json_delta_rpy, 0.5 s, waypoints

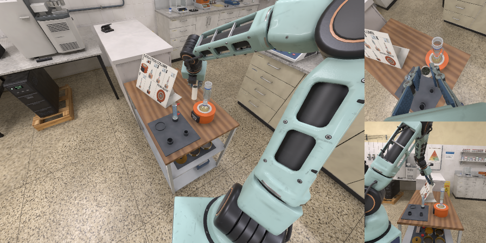R 608 83 347, 55 -11 -83, -20 -98 -1, 28. Camera -3 137 765, 65 2 -76, 2 -100 0

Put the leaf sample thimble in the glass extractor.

{"arm": {"position": {"x": 82.2, "y": -80.1, "z": 68.7}, "rotation": {"roll": 0.0, "pitch": -0.5, "yaw": 0.5}, "grip": 0.00}}
